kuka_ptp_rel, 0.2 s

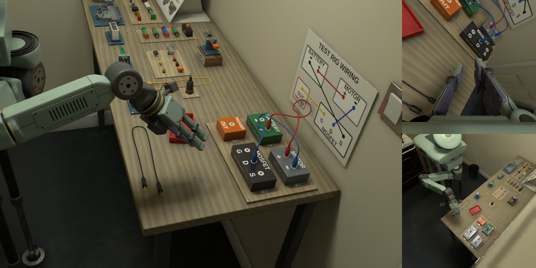R joints 113 99 -69 122 -86 61 -33, 634 -317 135, 69 -8 -72, 51 -66 56, 22. Torso joints 616. Base. Camera 357 -1057 811, 28 72 -64, 95 -29 9

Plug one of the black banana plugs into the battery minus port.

PTP_REL {A1 0.05, A2 3.58, A3 0.88, A4 -0.70, A5 4.77, A6 7.57, A7 -11.29}
